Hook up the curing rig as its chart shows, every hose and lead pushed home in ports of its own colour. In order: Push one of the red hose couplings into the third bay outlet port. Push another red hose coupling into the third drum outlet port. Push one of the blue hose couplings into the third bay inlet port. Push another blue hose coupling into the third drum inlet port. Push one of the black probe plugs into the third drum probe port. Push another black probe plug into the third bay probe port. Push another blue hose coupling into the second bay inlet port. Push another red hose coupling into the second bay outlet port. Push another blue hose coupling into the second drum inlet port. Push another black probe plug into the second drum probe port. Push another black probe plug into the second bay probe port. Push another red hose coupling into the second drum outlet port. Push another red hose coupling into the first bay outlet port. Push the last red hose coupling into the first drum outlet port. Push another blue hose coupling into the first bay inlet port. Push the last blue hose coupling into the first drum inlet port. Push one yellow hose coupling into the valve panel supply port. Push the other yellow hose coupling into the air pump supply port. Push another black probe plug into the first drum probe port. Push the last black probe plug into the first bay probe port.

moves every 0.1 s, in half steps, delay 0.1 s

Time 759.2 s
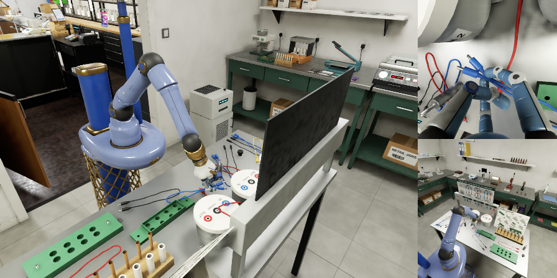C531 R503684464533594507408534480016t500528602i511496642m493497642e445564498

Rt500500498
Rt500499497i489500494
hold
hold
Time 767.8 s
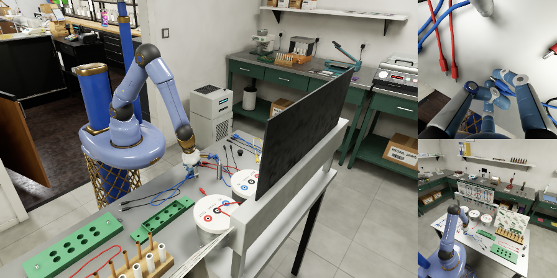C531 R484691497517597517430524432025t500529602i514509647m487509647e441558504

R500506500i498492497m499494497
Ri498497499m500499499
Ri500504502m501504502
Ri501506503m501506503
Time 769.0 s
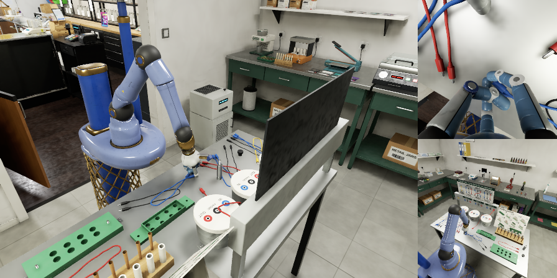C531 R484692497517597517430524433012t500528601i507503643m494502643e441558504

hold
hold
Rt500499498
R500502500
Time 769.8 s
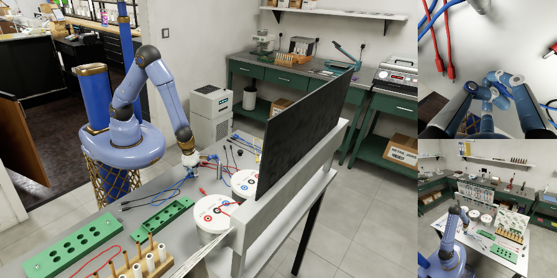C531 R484692497517597517430524433012t500528600i507504643m494503643e442558504

R500490500
R500488500
R500488500
R500490500
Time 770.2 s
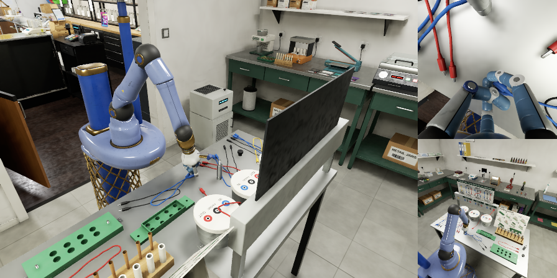C531 R484690497517597517430524433012t500528601i507504643m494503643e440557505

R500494500
hold
hold
hold
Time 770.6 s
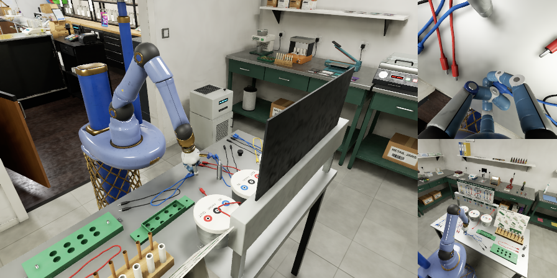C531 R484689497517597517430524433012t500528600i507504643m494503643e440556506

R496492502
R492486506
R484480513
R478478518500496500500
R472484524500488500500
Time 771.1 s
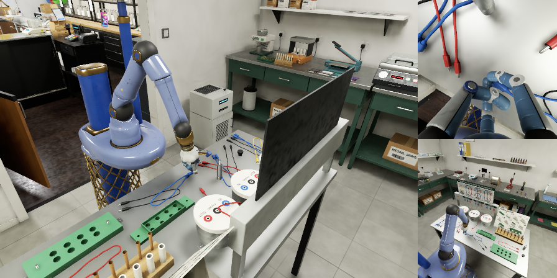C531 R482686499518597517430524433012t500528600i507504643m494503643e436553508

R469492527500478500500
R471500526500470500500
R471506526501464502500
R472512524499468503500
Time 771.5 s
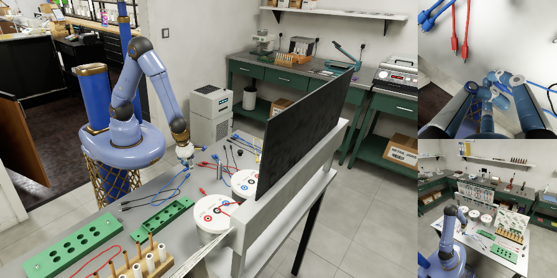C531 R476685504515597520443525422012t500528600i507504643m494503644e434552509

R473520523500476500500
R481524516500486500500
R487526509
R496520505
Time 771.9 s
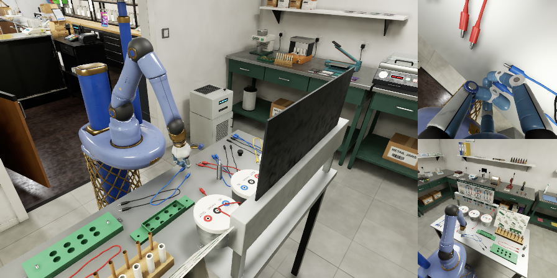C531 R471689508511597522455524414012t500528600i507504643m494503644e435553506

R496512502
R500506500
hold
R500502500
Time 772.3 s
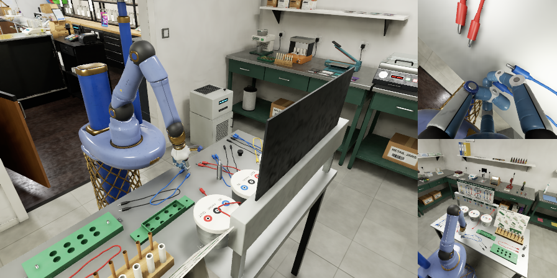C531 R470692509511597522455524414012t500527601i507504643m494503644e436554505

hold
hold
hold
Ri507504499m493504499
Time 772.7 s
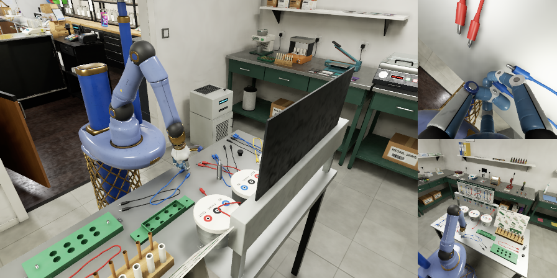C531 R470692509511597522455524414012t500528600i507504643m494503644e436554505

hold
Rt500501501i507504499m493504499
Rt500501502i509505502m490505502
Ri504502503m495503503
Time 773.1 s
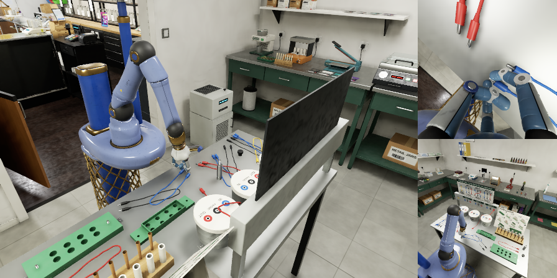C531 R470692509511597522455524414023t500528601i513508642m487507642e436555505

Ri501500503m499501503
Rt500499498i498498502m503499502
Ri495496501m506497501
Ri494496501m507497501
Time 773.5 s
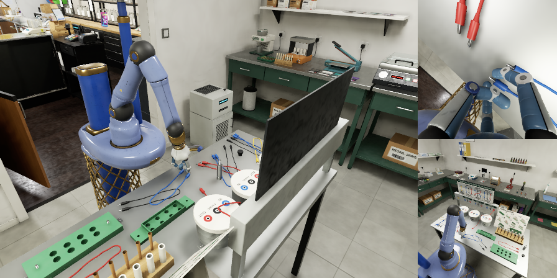C531 R470692509511597522455524414025t500528601i515508645m486508645e436554505

Rm505499501
Ri500501503m500502503
Ri505506503m494506503
Rt500501501i510509503m490509503
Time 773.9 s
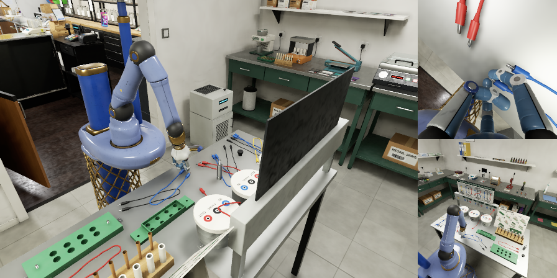C531 R470692509511597521455524414017t500528600i510505646m491505646e436554505

R500496500
R502480495
R509462486502496499500t500500501i501500499m498499499
R521442467504486500500t500499499m502496498
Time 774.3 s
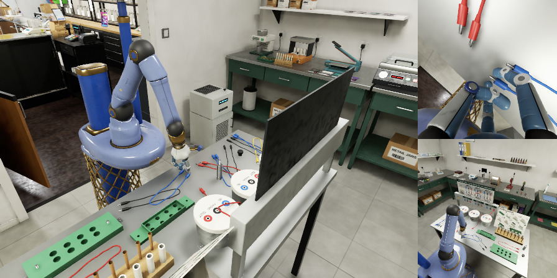C531 R471689508511597522455524414033t500528601i519513648m482513648e434552508

R533436447509474500500t500499498e492492511
R540446430513464503500i498498500e514510488
R545460425514456502500m501500500e537528472
R546472424517450502500e548542457
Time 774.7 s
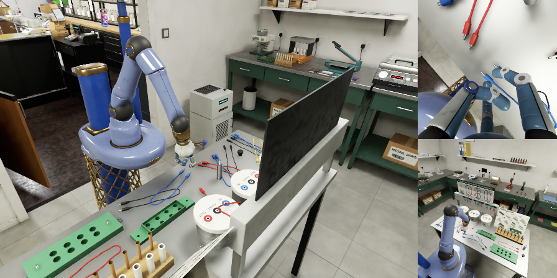C531 R477677497506595530473530409026t500528600i515509646m485509646e435553507

R546480427519448502500t500500501
R545486425519448502500t500501502
R545490425518448500500t500501502
R546494427518448500500t500501502e556582447
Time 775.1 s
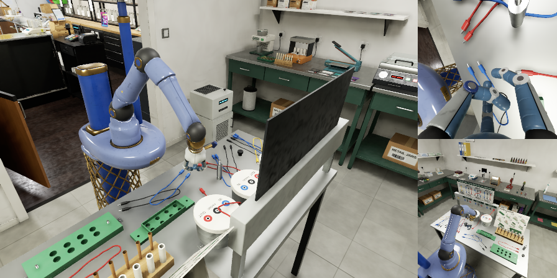C531 R486673482492590542506542410026t500528601i515509647m485509646e445565495

R546498424518450500500t500500501e564594454
R549506421516454501500e567612456
R548514423513458500500e561626457
R542528433511470499500e549632459
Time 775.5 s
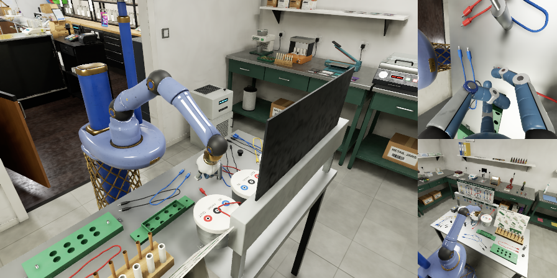C531 R494672468478586547532552421026t500528602i515508647m485509646e455580488

R530536449506480499500
R517534471
R506526490
R502516499500500500500e506516503
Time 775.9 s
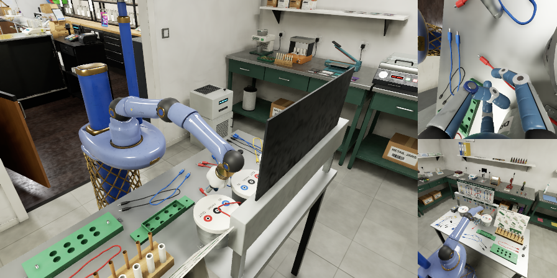C531 R501678457470583547544556430026t500528602i515508647m485509646e462604481

R500510500e508510507
Re511506508
hold
R500500500
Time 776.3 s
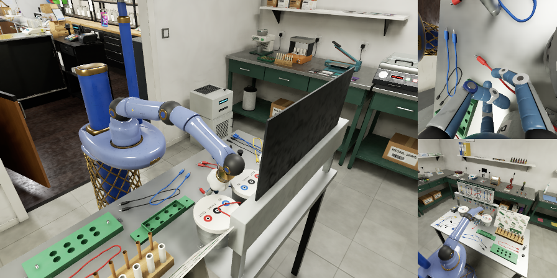C531 R501680457470583547544556430026t500528602i515508647m485509646e463605482

hold
hold
R489516514
R479532529
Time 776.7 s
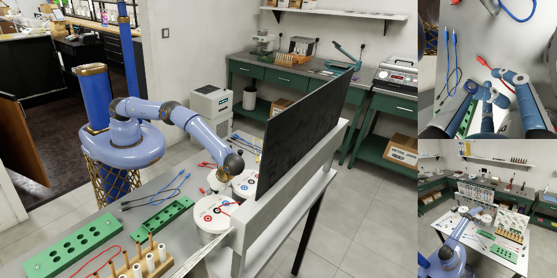C531 R501680457470583547544556430026t500528602i515508647m485509646e464604483

R475538538500498500500
R474536533
R482532523
R492526511
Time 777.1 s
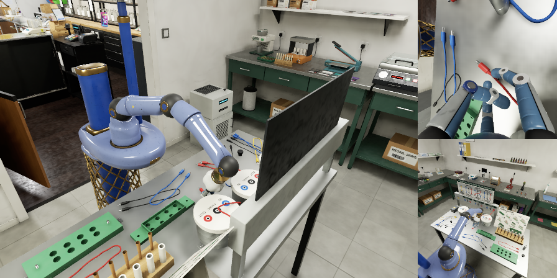C531 R495688464470583547545556430026t500528602i515508647m485509646e464598487

R497520504
R500514500
hold
Ri501503501m499502502
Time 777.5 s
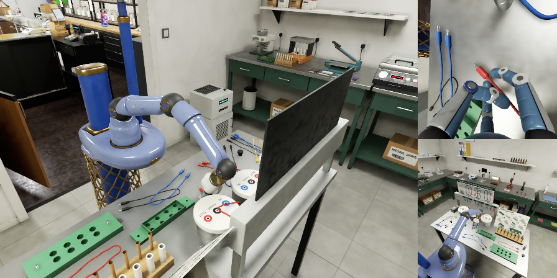C531 R495691465470583547545556430024t500528602i514506646m486507645e465599487

R500504500i502506501m499504503
Ri503509502m498506503
Ri503511503m497509504
Ri503511503m496511504
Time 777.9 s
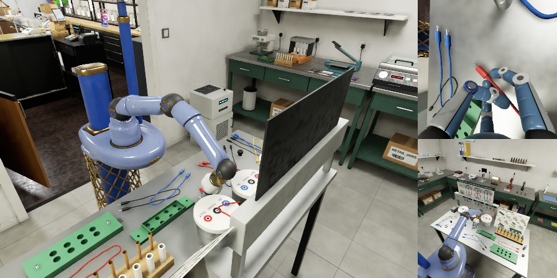C531 R495691465470583547545556430024t500528602i514507646m486507646e465599487

R500502500
R500498500
R502496499
hold
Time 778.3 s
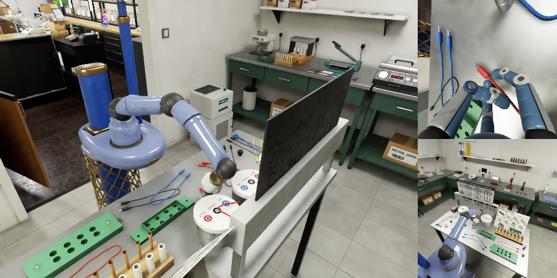C531 R495691465470583547545556430026t500528602i514511647m486509648e465599487

Ri501493499m499496497
R499502498i501487498m496495497
Ri500485497m496494497
R500498500i499497499m500499499
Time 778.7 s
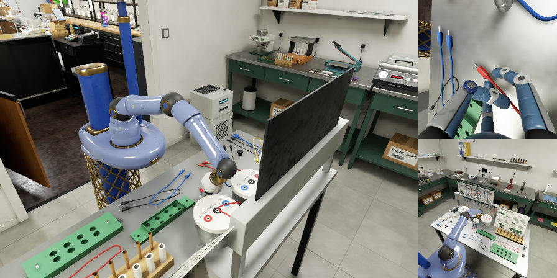C531 R495690465470583547545556430026t500528602i516505646m483507646e465599487

Ri499505501m502502501
Ri499507501
Ri500505501
hold
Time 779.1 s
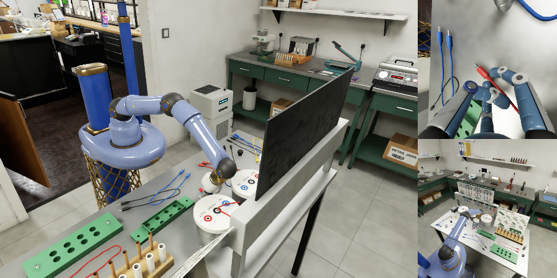C531 R495690465470583547545556430025t500528602i515506646m484508646e465599487

Rm501500500
R500506500
R500512500
hold
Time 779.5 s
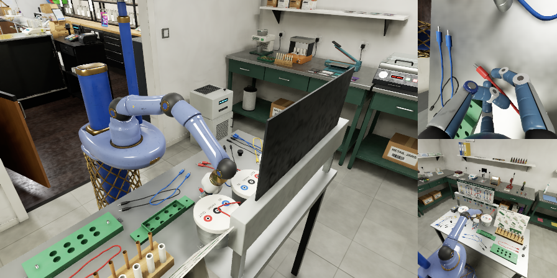C531 R495691465470583547545556430025t500528602i515508646m485508646e465599487

R498506501m500502501
R498504501i501504502m499504502
Ri501506502m499506502
Ri502508503m498509503
